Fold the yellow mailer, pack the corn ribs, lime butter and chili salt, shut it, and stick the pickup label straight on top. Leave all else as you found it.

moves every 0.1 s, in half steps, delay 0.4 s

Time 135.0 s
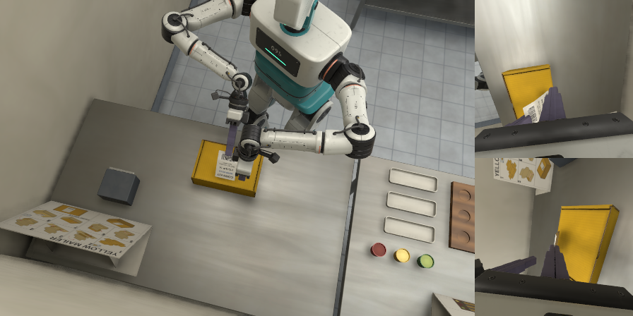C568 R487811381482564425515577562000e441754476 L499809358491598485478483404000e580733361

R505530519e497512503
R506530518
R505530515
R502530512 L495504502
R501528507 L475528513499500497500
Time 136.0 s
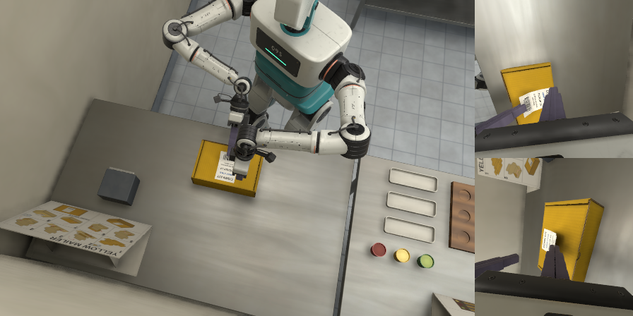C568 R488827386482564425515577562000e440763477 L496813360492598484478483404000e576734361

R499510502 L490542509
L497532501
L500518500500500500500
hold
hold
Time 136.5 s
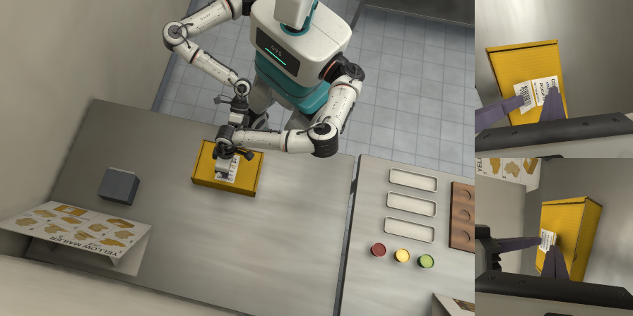C568 R488829386482563424515578561000e440766477 L484831367496598483477483404000e557741365

R499510502504500500514
hold
hold
hold
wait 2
R499498497
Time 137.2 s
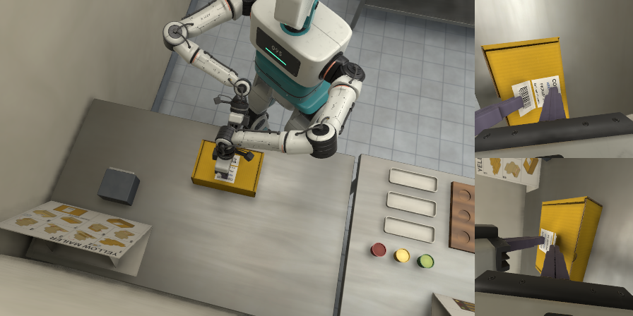C568 R488829386482563424514578561000e440766477 L484833367496598483477482404000e556742365

R499494493
R497492492
hold
R499494502
R503486514
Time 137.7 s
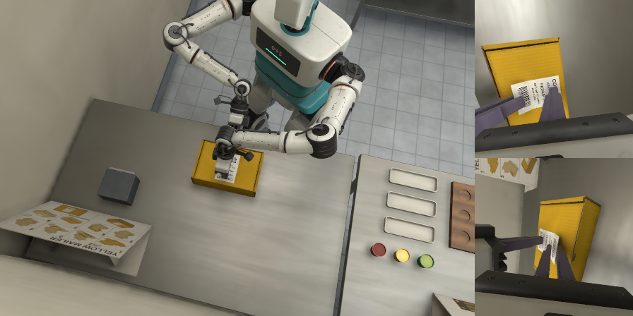C568 R488830387482564425515577562014e440766476 L484833367496598483477482404000e556742365

R503478523
R501476524
R483476525501502498506
R455474525
R425470525500500500514e464464581 L501504503
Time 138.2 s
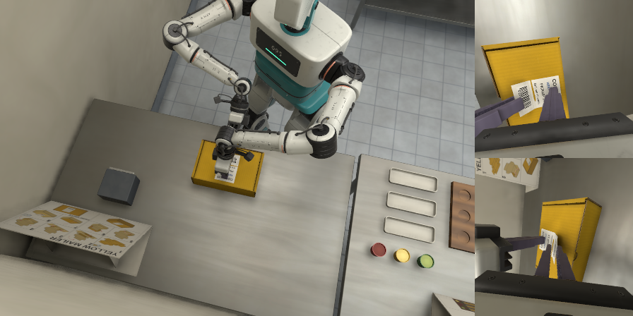C568 R488827387482564425515577562014e440764477 L484833367496598483477483404000e556742365

R404464527 L505490513
R396460533500500500508 L510484532
R397460535 L512490548
R410464530500500500504 L510506543
R429472520 L504522521
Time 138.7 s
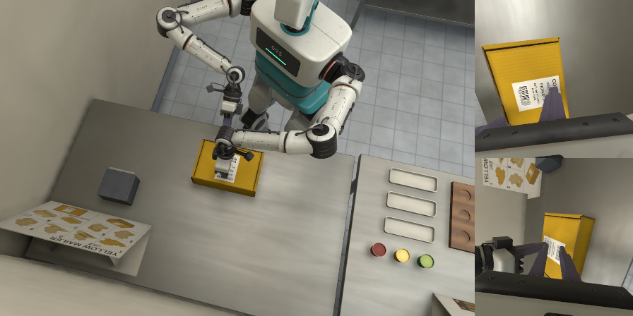C568 R479820395482564425515577562028e434758489 L483833367496598483477483404000e556742365

R454482511 L502524505
R481492505
L502504505
L506488518
L510484534e499482508
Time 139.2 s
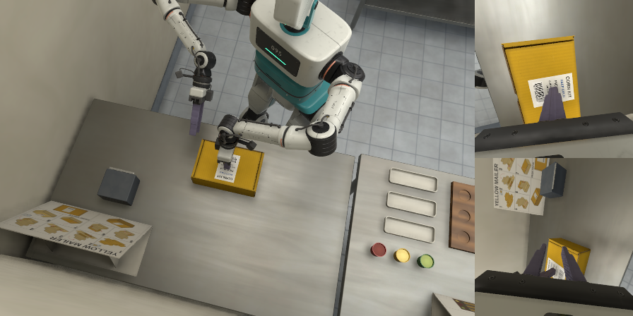C568 R454810403482564425515577562040e429751517 L486833376496598483477482404000e556741366

L511490546e493480512
R500500500 L511508541
L505522519
L500524504
hold
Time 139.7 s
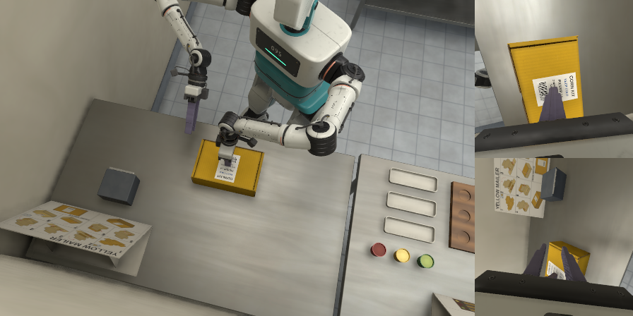C568 R451809403482564425515577562040e429751519 L487831380496598483477483404000e556739366

hold
hold
hold
L500492500
L504472502500500500510
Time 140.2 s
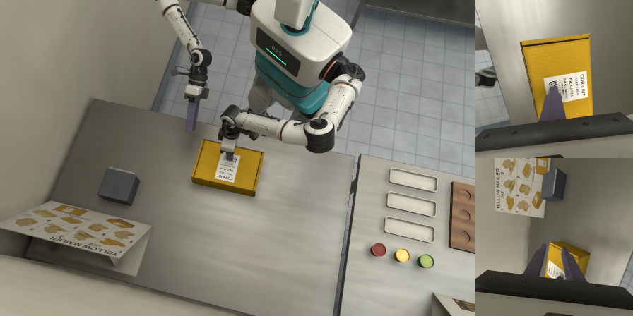C568 R451809403482564425515577562040e429751519 L488833386495598483477482404000e554738367

L513454501500500500509
L525446497500500500525
L542438493e552464494
L555428492500500500531e566460493
L561426495e572464493
L559430494501500498522e567472495
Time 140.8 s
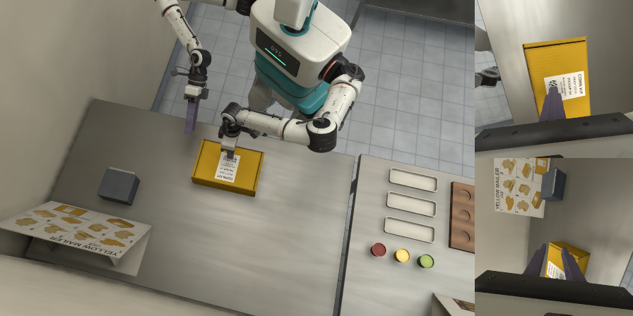C568 R451809403482564425515577562040e429751519 L489828386496598483477482404001e556736367

L546442493e555480499
L535458495
L518480499
L504494500
hold
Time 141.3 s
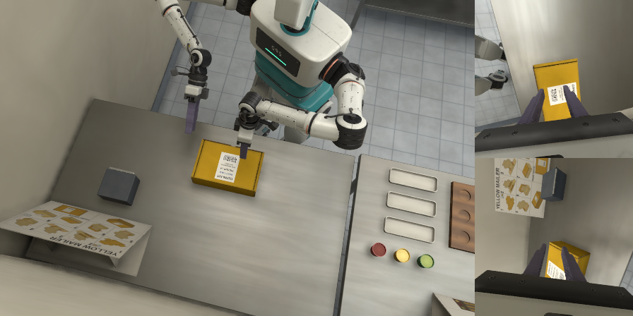C568 R451809403482564425515577562040e429751519 L504809385495598483477482404050e574727365

hold
hold
hold
hold
hold
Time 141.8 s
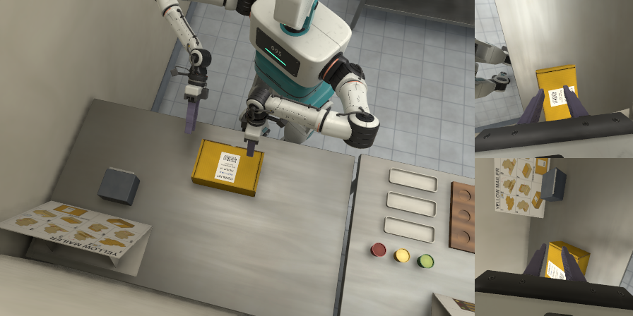C568 R451809403482564425515577562040e429751519 L508803384496598483477483404050e579725366

hold
hold
hold
hold
hold
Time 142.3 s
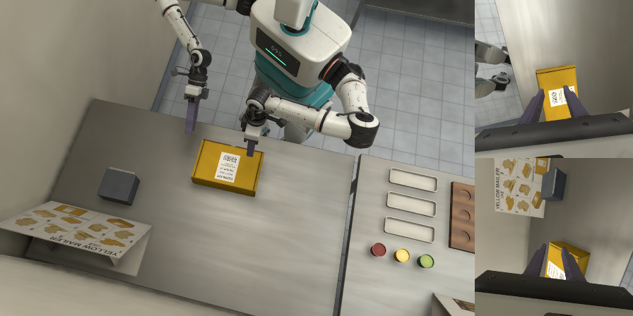C568 R451809403482564425515577562040e429751519 L508803384496598483477483404050e579725366

hold
hold
hold
hold
hold
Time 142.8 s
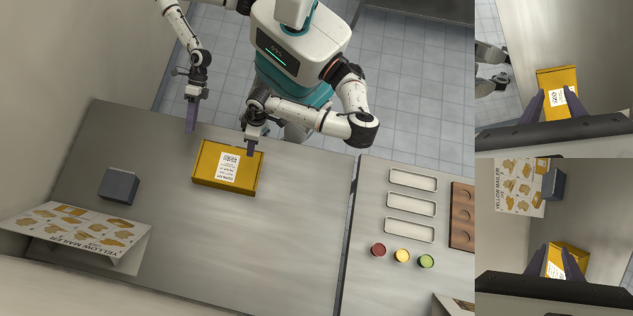C568 R451809403482564425515577562040e429751519 L508803384496598483477483404050e579725366

done
